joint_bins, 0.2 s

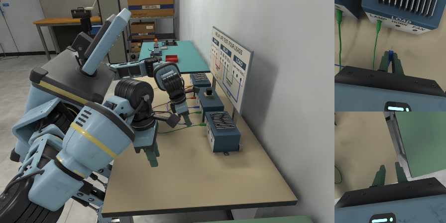R joints 144 76 -78 118 104 -110 51, 410 -392 1053, 17 -2 -99, -11 -99 0, 28. L joints 129 1 -86 81 77 -92 80, 552 -72 948, 34 0 -94, 0 -100 0, 11. Torso joints 335. Base. Camera 441 -811 1467, 2 85 -53, 100 -4 -3

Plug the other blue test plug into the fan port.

128 128 128 128 128 128 128 65 128 128 128 128 128 128 128 0 128 128 107 128
